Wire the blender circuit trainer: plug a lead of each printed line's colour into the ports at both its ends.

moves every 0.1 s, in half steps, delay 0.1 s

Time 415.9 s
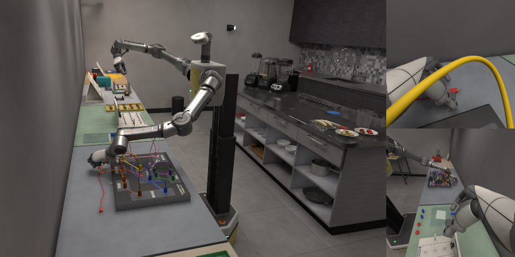C518 R377583816545589494487499401014t516529622i518573623m507547580r489544571e437542871 L380682622481579558595500531019t516474621i517424623m507453580r489456571e496617620

L502524502
L502516500
L504510501
L504504501
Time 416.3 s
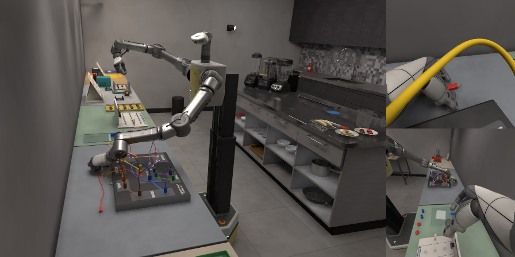C518 R377583816545589494487499401014t516529622i518573623m507547580r489544571e437542871 L379688622481579558595500531019t516474621i517424623m507453580r489456571e494620623

hold
hold
Lt500497500i500503499m500500499r500500499
Lt500494499i501507498m500500496r500500497
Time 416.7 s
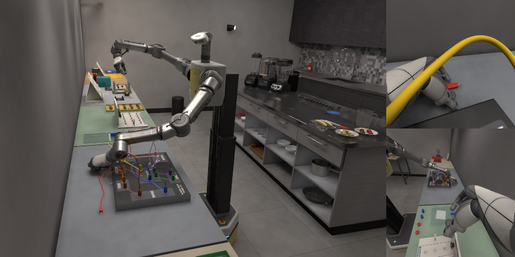C518 R377583816545589494487499401014t516529622i518573623m507547580r489544571e437542871 L379688622481579558595500531019t516474621i517425623m507453580r489456571e494620624

L502502500t501488498i502512496
Lt501483496i503517494m500500497r500500497
L504500501t501480494i503519492m500500497r500500497
Lt501480493i503518492m500500497r500500497
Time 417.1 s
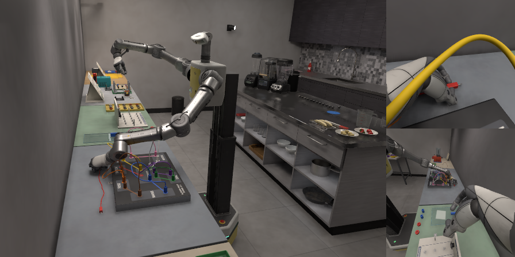C518 R377583816545589494487499401014t516529622i518573623m507547580r489544571e437542871 L379689622481579558595500531001t518462620i519437619m507453575r489456567e494620624

Lt500486495i502512495m500500497r500500497
Lt501483494i502515494m500500497r500499497
Lt501482493i501517492m500500497r500499497
L502498500t502480492i504518490m500500497r500499497
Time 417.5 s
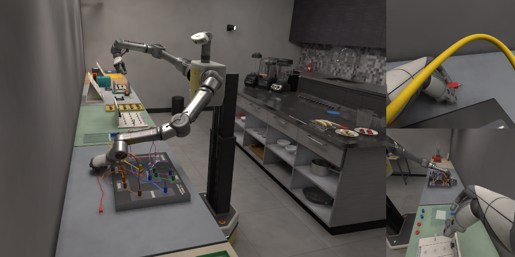C518 R377583816545589494487499401014t516529622i518573623m507547580r489544571e437542871 L380688622481579558595500531000t518462620i519437621m507453572r489456564e494620624

Lt503475489i505522487m500500497
Lt503472486i506525484m500499498r500499498
Lt503470485i506526482m500499498
Lt503469484i506527481m500499499r500498499
Lt503469484
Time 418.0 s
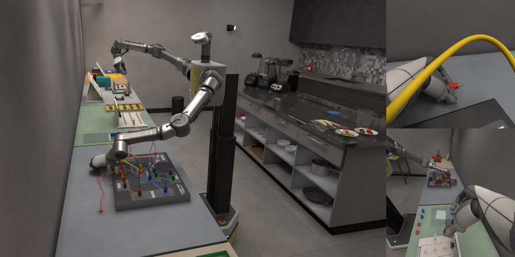C518 R377583816545589494487499401014t516529622i518573623m507547580r489544571e437542871 L379688622481579558595500531001t518462621i519438621m507452568r489454561e494620624

Lt504469484
Lt504469484i506528481
Lt504469484
Lt504469484
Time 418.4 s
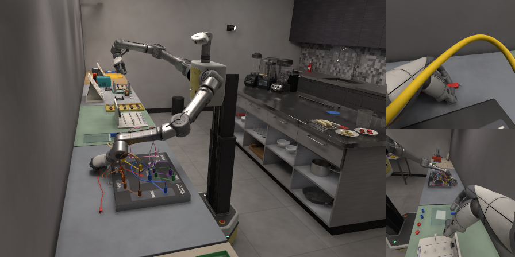C518 R377583816545589494487499401014t516529622i518573623m507547580r489544571e437542871 L379688622481579558595500532001t518461621i519438622m507452568r489453560e494620624

L504498501t504469484
L506482501t503469484
L510458500498502500500t503470484i506528480
L515426497488510498500t503470483
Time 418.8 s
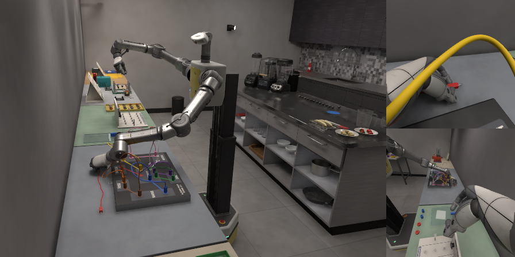C518 R377583816545589494487499401014t516529622i518573623m507547580r489544571e437542871 L380687622481580558595499531000t518461622i519437622m507452568r489453560e495620623

L519406495476520496500t503470483
L519396497465530494500t503470483
L518396501456538494500t503470484
L518404501454540496500t503470484
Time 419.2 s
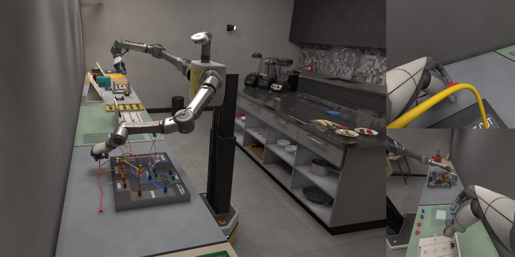C518 R377583816545589494487499401014t516529622i518573623m507547580r489544571e437542871 L383670621491588546598501519000t518461622i519437622m507452568r489453560e499610614

L518412501451540499500t503470484e494432475
L520418500451542503500t503470483
L524424500452542506500t503470483
L533438498454540510500t503470483
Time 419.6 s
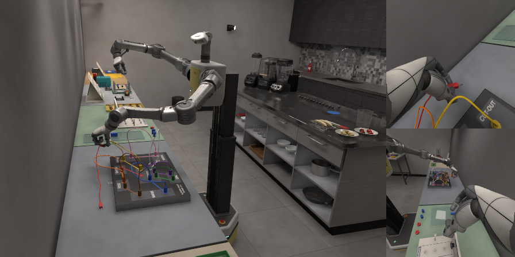C518 R377583816545589494487499401014t516529622i518573623m507547580r489544571e437542871 L387652620500599513599502489000t518461622i519437622m507452568r489453560e501596607

L540458495455540514500t503470483
L546478492456540518500t504468483i506529480
L551494489458540521500t504468483
L553502485459540523500t504468483
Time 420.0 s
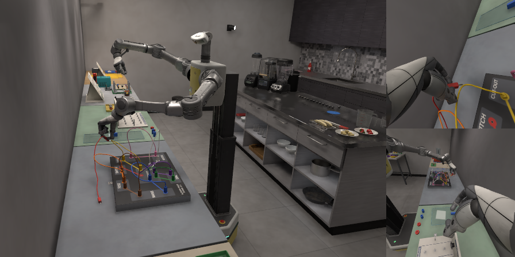C518 R377583816545589493487499401014t516529622i518573623m507547580r489544571e437542871 L394643618489597480592503460000t518461622i519437622m507452568r489453560e510589602

L556506484461538525500t504469482
L558506484462538530500t504469482
L560510482465538534500t504468482i506530479
L554536483469538537500t504468482
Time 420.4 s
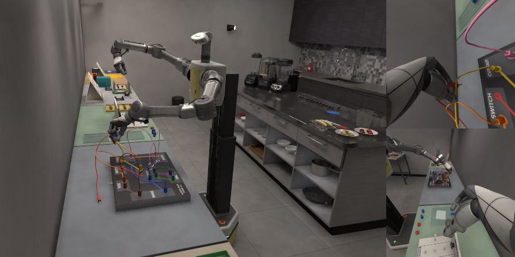C518 R377583816545589493487499401014t516529622i518573623m507547580r489544571e437542871 L404643614462583459576503435000t518460622i519437622m507452568r489453560e527589598

L543570485471536535500t504468482
L528596489481526525500t504468482
L518604493492512513500t504468482
L507582497t504468482
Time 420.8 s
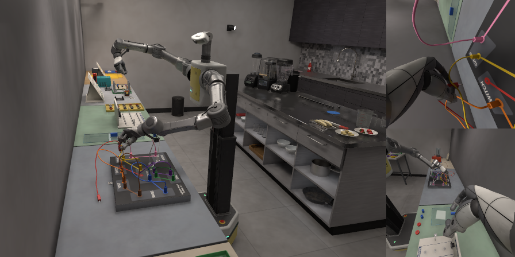C518 R377583816545589493487499401014t516529622i518573623m507547580r489544571e437542871 L412654611434562457557503418000t518460622i520437622m507452568r489453560e542600601

L504554501t504468482i506531479
L502530502500500500500t504468482
L504520501t504468482
Lt504468481
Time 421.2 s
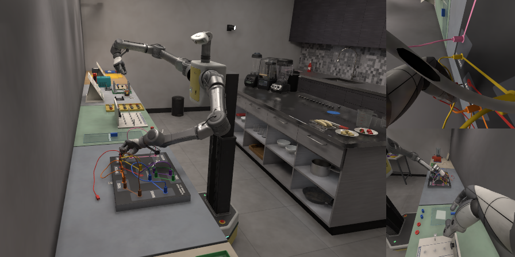C518 R377583816545589494487499401014t516529622i518573623m507547580r489544571e437542871 L413667610433561458555504417000t518460622i520437623m507452568r489453560e543610605

L502502500t504468481
Lt504468481
Lt504468481
Lt504468481
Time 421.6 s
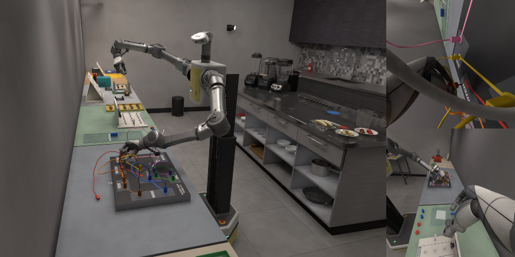C518 R377583816545589494487499401014t516529622i518573623m507547580r489544571e437542871 L413669610433561458555504417000t518460622i520437623m507452568r489453560e542611605

Lt504468481
L504500501t504468481
L504508501t504468481
L504510501t504468481
